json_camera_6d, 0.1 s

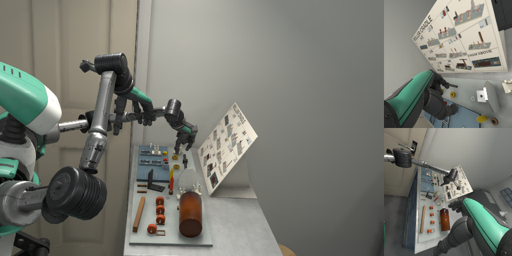R -178 -6 1135, -9 93 35, 49 -26 83, 96, tips 15 -12 123, 21 106 124, 4 106 125, -13 107 122, -28 104 102. L -37 87 1583, -25 84 47, -67 20 -72, 27, tips 15 -18 124, 15 -76 125, 6 -43 74, -10 -41 66, -21 -39 60. Base. Camera 1648, 10 -93 -35
{"right": {"position": [-0.178, -0.006, 1.135], "rotation": [-0.864, -0.251, 0.437, 0.495, -0.261, 0.829], "gripper": 0.096, "thumb": [0.015, -0.012, 0.123], "index": [0.021, 0.106, 0.124], "middle": [0.004, 0.106, 0.125], "ring": [-0.013, 0.107, 0.122], "little": [-0.028, 0.104, 0.102]}, "left": {"position": [-0.037, 0.087, 1.583], "rotation": [0.700, 0.496, -0.515, -0.669, 0.201, -0.715], "gripper": 0.027, "thumb": [0.015, -0.018, 0.124], "index": [0.015, -0.076, 0.125], "middle": [0.006, -0.043, 0.074], "ring": [-0.010, -0.041, 0.066], "little": [-0.021, -0.039, 0.060]}, "base": [0.000, 0.000, 0.000]}

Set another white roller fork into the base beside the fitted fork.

{"right": {"position": [-0.177, -0.007, 1.135], "rotation": [-0.863, -0.257, 0.434, 0.494, -0.255, 0.831], "gripper": 0.096, "thumb": [0.015, -0.012, 0.123], "index": [0.021, 0.106, 0.124], "middle": [0.004, 0.106, 0.125], "ring": [-0.013, 0.107, 0.122], "little": [-0.028, 0.104, 0.102]}, "left": {"position": [-0.014, 0.103, 1.550], "rotation": [0.574, 0.550, -0.607, -0.781, 0.144, -0.608], "gripper": 0.027, "thumb": [0.015, -0.018, 0.124], "index": [0.015, -0.076, 0.125], "middle": [0.006, -0.044, 0.074], "ring": [-0.010, -0.041, 0.066], "little": [-0.022, -0.039, 0.059]}, "base": [0.000, 0.000, 0.000]}
